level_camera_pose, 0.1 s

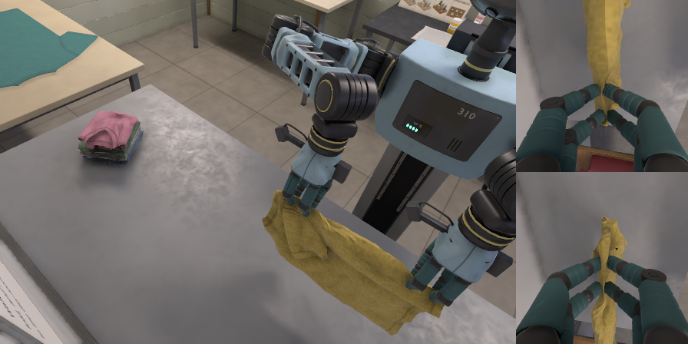R 121 471 354, -11 99 -13, 63 17 76, 0, tips 17 -5 131, 19 11 131, -19 9 130, -19 -6 130. L 307 471 202, -11 98 -13, 63 18 76, 0, tips 19 7 130, 19 -9 130, -19 -2 130, -19 13 130. Base. Camera 787, 6 74 67, 100 -9 0
R530618339489599487563517576000t500500500i500500500m500500500r500500500 L577618301489598487563518576000t500500500i500500500m500500500r500500500 B500500500

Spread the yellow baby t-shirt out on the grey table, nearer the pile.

R531618338t502538466i500450446m500453447r500546446 Lt499463468i500548446m500544443r500452449 B500497500
